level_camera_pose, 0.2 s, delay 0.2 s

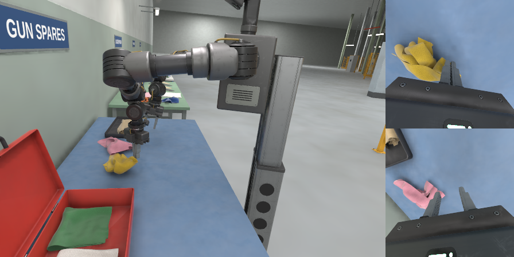R -211 425 1271, -18 98 -1, 98 18 6, 44. L -219 470 973, 0 100 1, 84 1 -54, 2. Base. Camera 1351, 2 32 95, 100 -7 0
R447606568482598499598518506044 L445618493500600501584501446002 B500500500

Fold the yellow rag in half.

L446603493497600502584504446000
